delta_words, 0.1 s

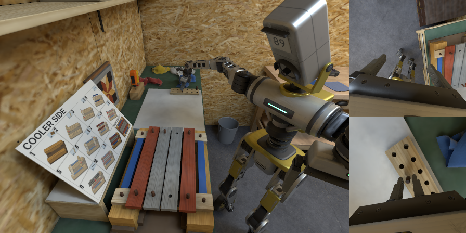R 54 674 1290, -24 97 10, 38 0 92, 23. L 289 348 183, 0 100 0, -86 0 51, 110. Base. Camera 737, -1 60 80, 100 1 0

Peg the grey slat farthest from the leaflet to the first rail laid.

R right 0 tipaway 0 close 23 B500500500
